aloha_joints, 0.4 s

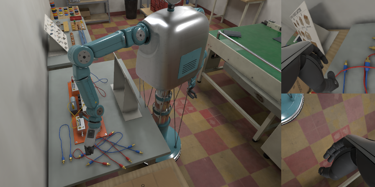R joints -14 15 -1 33 0 -23 1, -21 -415 603, -68 -22 -70, 73 -11 -67, 25, tips 15 27 124, 21 67 125, 4 67 126. L joints -22 94 -84 96 -161 29 30, -118 646 901, 0 0 -100, 71 -71 0, 14, tips 17 -26 106, 17 -67 108, 6 -44 74. Torso joints 470. Base. Camera -698 800 1795, 57 -48 -67, -63 -78 2
[-0.386, 1.640, -1.465, 1.677, -2.803, 0.506, 0.529, 0.15, 0.017, -0.026, 0.106, 0.017, -0.067, 0.108, 0.006, -0.044, 0.074, -0.245, 0.255, -0.026, 0.575, 0.004, -0.407, 0.019, 0.26, 0.015, 0.027, 0.124, 0.021, 0.067, 0.125, 0.004, 0.067, 0.126, 0.470, 0.000, 0.000, 0.000]

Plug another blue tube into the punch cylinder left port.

[-0.386, 1.640, -1.465, 1.677, -2.803, 0.506, 0.529, 0.52, 0.018, 0.001, 0.124, 0.014, -0.099, 0.125, 0.006, -0.044, 0.075, -0.245, 0.255, -0.026, 0.575, 0.004, -0.407, 0.019, 0.26, 0.015, 0.027, 0.124, 0.021, 0.067, 0.125, 0.004, 0.067, 0.125, 0.470, 0.000, 0.000, 0.000]
